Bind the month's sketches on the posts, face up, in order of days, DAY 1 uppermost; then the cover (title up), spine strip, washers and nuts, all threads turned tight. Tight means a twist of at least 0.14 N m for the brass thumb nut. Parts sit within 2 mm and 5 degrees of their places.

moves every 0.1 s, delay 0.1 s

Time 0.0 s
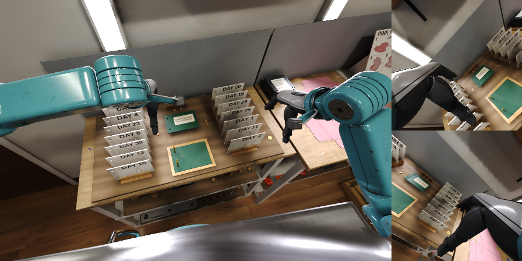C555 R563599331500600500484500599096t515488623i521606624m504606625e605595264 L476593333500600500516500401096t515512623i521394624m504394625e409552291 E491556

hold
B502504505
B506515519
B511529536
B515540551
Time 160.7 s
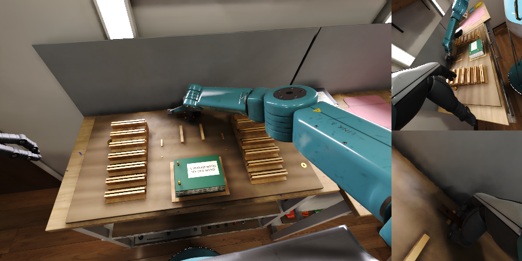C551 R498640384500600500487500599006t517530607i518560608m506544574e552563316 L409579291500600500425500434096t515512623i521394624m504394625e372530208 E488552

Ri501493496m500500497
R500498500t501508497i502491496m500500497
R500495500m500500497
R500490498500498500500m500500497e508491505
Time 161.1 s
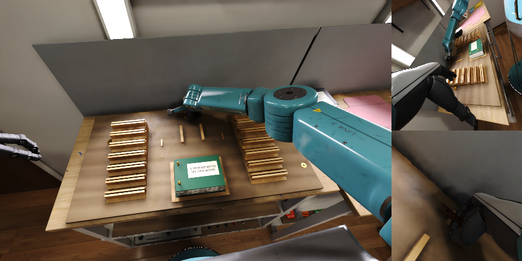C551 R498639384500600500487500599004t518532605i518560607m506544571e552563316 L409579291500600500425500434096t515512623i521394624m504394625e372530208 E488552

R500485492500494500500m500500497e517487507
R499481482500488500500e528485508
R498478470499482500500m500500497e536483507
R497478463499478500500e537482505
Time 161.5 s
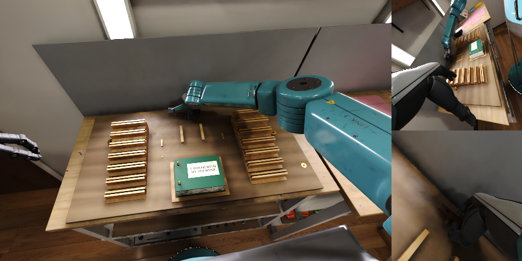C551 R498633381500600501478500597004t518533606i519560608m506544567e560558318 L409579291500600500425500434096t515512623i521394624m504394625e372530208 E488552

R497478460500475500500m500500497
R497481459500474500500
R497484459499474500500
R496488459499475500500m500501499
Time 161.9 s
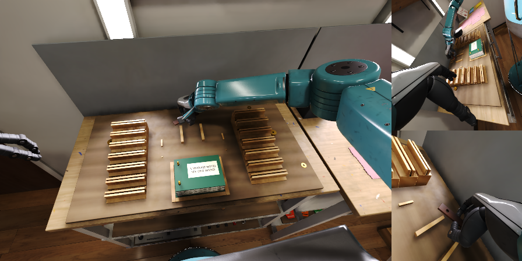C551 R496624364500600501445499584004t518533606i519560608m506544564e575551320 L409579291500600500425500434096t515512623i521394624m504394625e372530208 E488552

R496492459499475500500e515487499
R496493460499474500500e511485500
R497493460499474500500
R497494459499474500500
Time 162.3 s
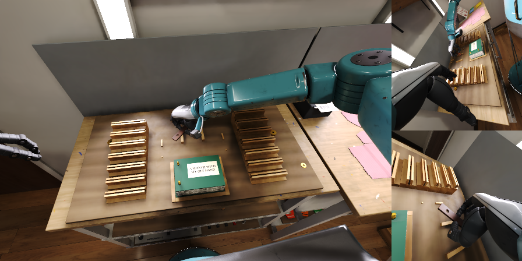C551 R495620346500600501418499558005t518533606i519560608m506545563e582545319 L409579291500600500425500434096t515512623i521394624m504394625e372530208 E488552

R496494460499475500500
R496497460500475500500
R496501460500475500500e495489502
R497504461499476500500e490489503
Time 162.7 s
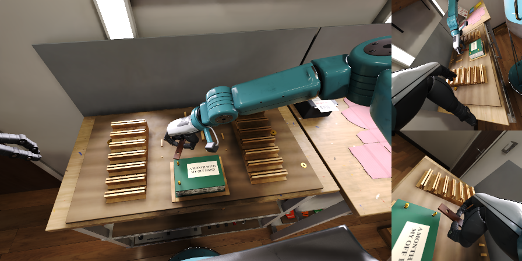C551 R494618329500600501403500523005t518533606i519560608m506545563e584541319 L409579291500600500425500434096t515512623i521394624m504394625e372530208 E488552

R497506465499478499500
R497507473500483499500
R498506483500489500500
R500504491499494500500
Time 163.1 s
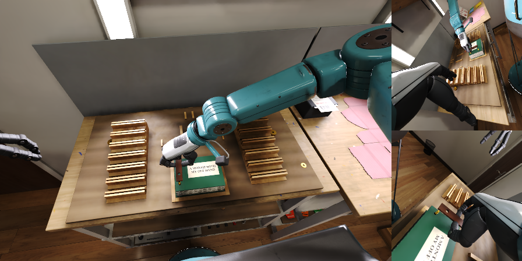C551 R492620314500600501400500492005t518533606i519560608m506545563e579538321 L409579291500600500425500434096t515512623i521394624m504394625e372530208 E488552

R500502497
hold
hold
hold
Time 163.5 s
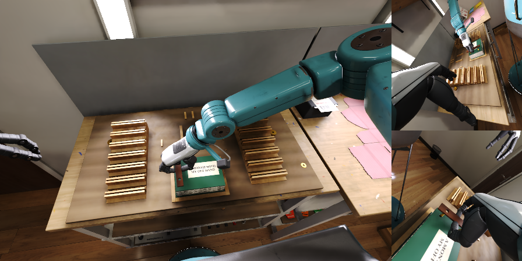C551 R492621312500600500401500487005t518533606i519560608m506545563e578538321 L409579291500600500425500434096t515512623i521394624m504394625e372530208 E488552

hold
R500502500501502501500
R500505501501503502500
R500507501500503502500
R500507501500503501500
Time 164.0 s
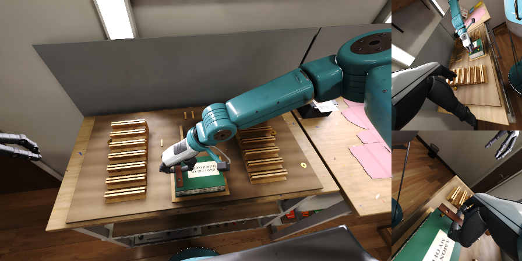C551 R492622312498600501401499489005t518533606i519560608m506545563e579540320 L409579291500600500425500434096t515512623i521394624m504394625e372530208 E488552

R500507500
R500506500
R500506500
R500507500
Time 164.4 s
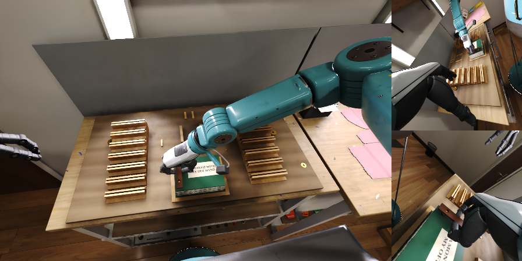C551 R492625312498600501400498491005t518533606i519560608m506545563e580543320 L409579291500600500425500434096t515512623i521394624m504394625e372530208 E488552

R500506500
R500505500
hold
hold
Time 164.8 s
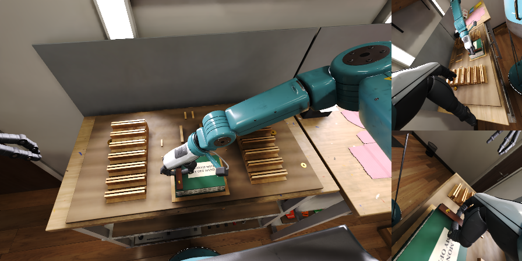C551 R492627312498600501400498491005t518533606i519560607m506545563e579545320 L409579291500600500425500434096t515512623i521394624m504394625e372530208 E488552

Rt501505498i500493497
Rt500502499i500498499
Rt500499500i500501500
Rt500498500
Rt500497501i500501500
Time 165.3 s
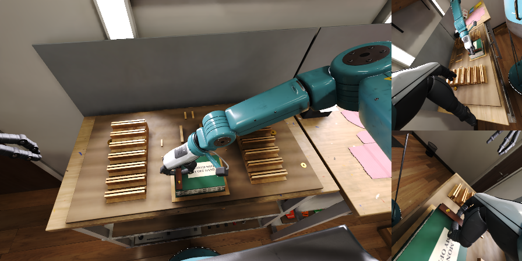C551 R492627312498600501400498491005t518532606i518561607m506545563e579545320 L409579291500600500425500434096t515512623i521394624m504394625e372530208 E488552

Rt500497501i500502500
Rt499494501i499507500m500500502
Rt499492501i499508500m500499506
Rt499492501i499507500m500500506
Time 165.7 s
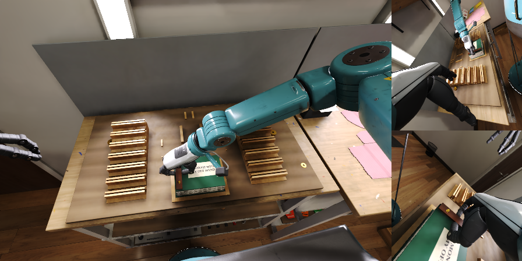C551 R492627312498600501400498491010t518530606i518564607m506545563e579545320 L409579291500600500425500434096t515512623i521394624m504394625e372530208 E488552

Rt499494501i499502500m500500506
Rt500496501m500500505
R501500501m500499504
R501499501i500499500m500499503
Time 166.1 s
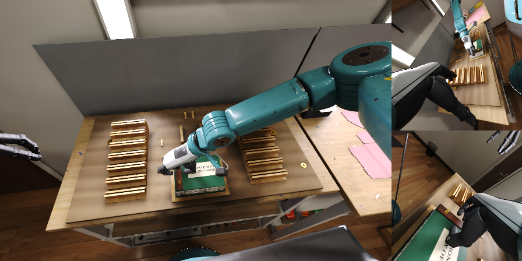C551 R492627312498600501400498491019t517523606i517569607m506544571e579545320 L409579291500600500425500434096t515512623i521394624m504394625e372530208 E488552

R501496500m500500502
R501493500t500500501
R503492501t500503500
R509493501500499500500
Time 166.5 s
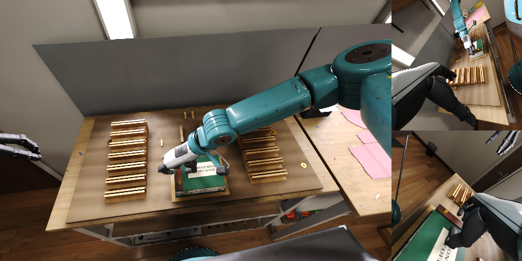C551 R492626312498600501400498491020t517521607i517569607m506544574e580543320 L409579291500600500425500434096t515512623i521394624m504394625e372530208 E488552

R526495503500496500500t500503499e518483497
R542495506500494500500e534485491
R552495507500492500500e547494483
R558496506500491499500
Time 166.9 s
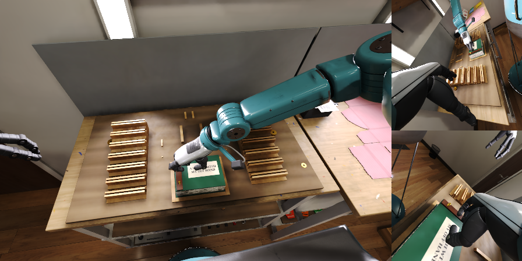C551 R503623314498600501401498486016t517525606i517569607m506544574e589538318 L409579291500600500425500434096t515512623i521394624m504394625e372530208 E488552

R560498507500490499500
R560499507499490499500
R560501508499490499500
R560503508500490499500e532503471
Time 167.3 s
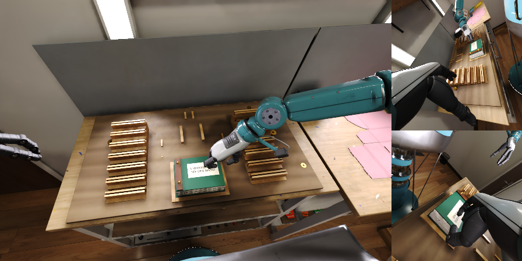C551 R528622317498600500404498473016t517525606i517569607m506544574e610540306 L409579291500600500425500434096t515512623i521394624m504394625e372530208 E488552

R560505508500490499500e526500474
R559507508500491499500e521502476
R558509508500491499500e516502480
R557510507500491499500e512501484
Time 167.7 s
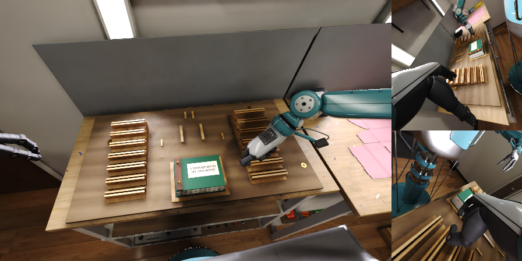C551 R554623320499600500408499460016t517525606i517569607m506544574e623541294 L409579291500600500425500434096t515512623i521394624m504394625e372530208 E488552

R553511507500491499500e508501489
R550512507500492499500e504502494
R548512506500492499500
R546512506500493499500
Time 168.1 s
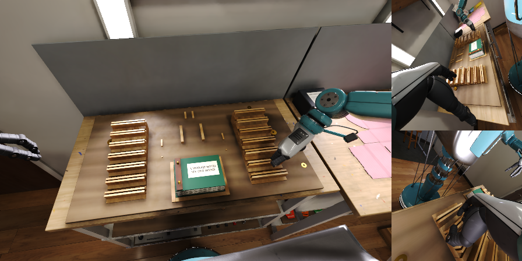C551 R577628323499600500414499449016t517525606i517569607m506544574e627542289 L409579291500600500425500434096t515512623i521394624m504394625e372530208 E488552

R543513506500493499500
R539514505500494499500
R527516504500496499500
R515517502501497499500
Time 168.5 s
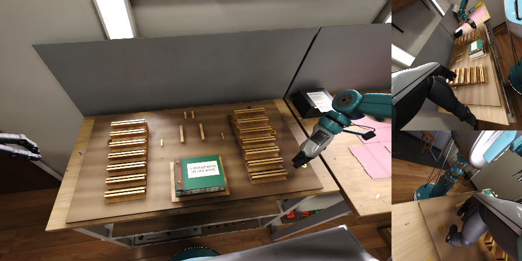C551 R596633326499600500419499441016t517525606i517569607m506544574e626544289 L409579291500600500425500434096t515512623i521394624m504394625e372530208 E488552

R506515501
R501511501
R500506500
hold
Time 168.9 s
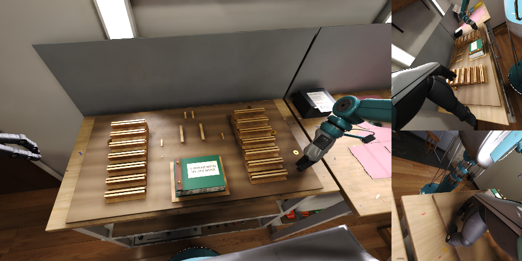C551 R600640326500600500421500439016t517525606i517569607m506544574e624547291 L409579291500600500425500434096t515512623i521394624m504394625e372530208 E488552

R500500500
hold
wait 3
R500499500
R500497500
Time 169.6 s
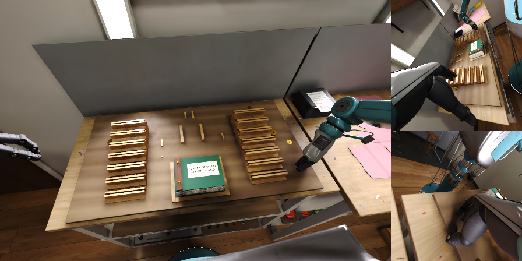C551 R600640326500600500421500439016t517525606i517569607m506544574e624548291 L409579291500600500425500434096t515512623i521394624m504394625e372530208 E488552

R500495500
R500494500
R499493502
R498492506e498495505
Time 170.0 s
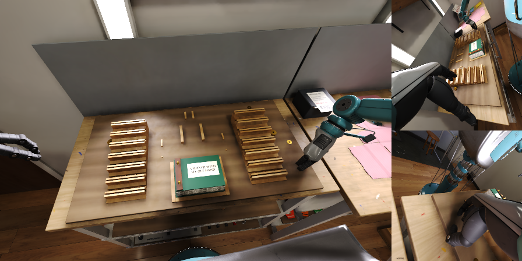C551 R600638326500600500421500439016t517525606i517569607m506544574e625547290 L409579291500600500425500434096t515512623i521394624m504394625e372530208 E488552

R496491519
R494491533
R492495540499500500500
R492501539
